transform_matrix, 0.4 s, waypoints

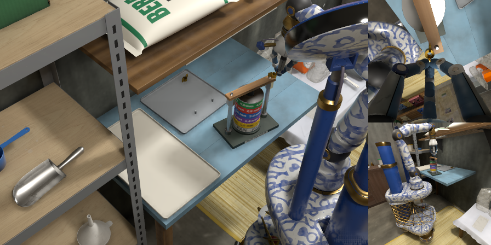R 281 129 1007, 4 6 -100, 84 -54 1, 0, tips 0 -8 146, 6 4 147, -5 3 145. Base. Camera -827 715 2091, 65 -16 -74, -23 -97 0
matrix: 0.535 0.844 0.045 0.281 0.842 -0.537 0.057 0.129 0.072 0.007 -0.997 1.007; gripper: 0.000; thumb: 0.000 -0.008 0.146; index: 0.006 0.004 0.147; middle: -0.005 0.003 0.145
base: 0.000 0.000 0.000

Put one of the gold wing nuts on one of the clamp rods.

matrix: 0.534 0.844 0.049 0.287 0.841 -0.536 0.064 0.129 0.081 0.007 -0.997 1.004; gripper: 0.008; thumb: 0.001 0.008 0.137; index: -0.012 -0.014 0.131; middle: 0.007 -0.004 0.137
